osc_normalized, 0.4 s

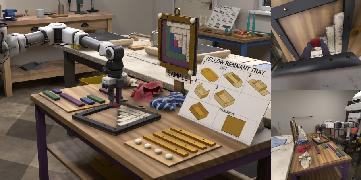R 686 -229 73, 0 -1 -100, 98 19 0, 31. Base. Camera -234 -1726 642, 54 79 -28, 83 -57 0

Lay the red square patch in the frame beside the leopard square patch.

[-0.006, -0.081, -0.039, 0.000, 0.000, 0.000, 1.00, 0.000, 0.000, 0.000]
